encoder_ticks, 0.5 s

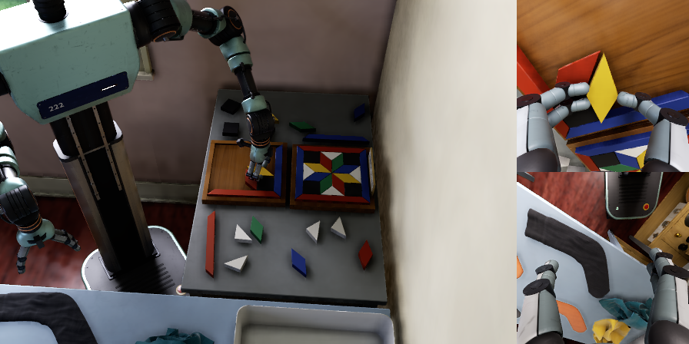R joints -27 3 135 3 -108 -88, 262 -244 170, 0 0 -100, 0 100 0, 126, tips 0 -75 146, 12 74 147, -12 74 147. L joints -41 50 101 43 -57 -48, 213 460 34, 0 0 -100, -52 85 0, 34, tips 0 27 130, 12 -25 131, -12 -24 131. Torso joints 885. Base. Camera 1224 -160 1402, -56 34 -75, 53 85 -1
1743,2085,3582,2084,819,1052,126,0,-75,146,12,74,147,-12,74,147,1585,2617,3201,2542,1401,1502,34,0,27,130,12,-25,131,-12,-24,131,885,0,0,2048

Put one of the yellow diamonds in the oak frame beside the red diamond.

1743,2085,3582,2083,819,1052,126,0,-75,146,12,74,147,-12,74,147,1588,2629,3209,2551,1394,1532,49,0,33,129,12,-33,131,-12,-32,131,885,0,0,2048
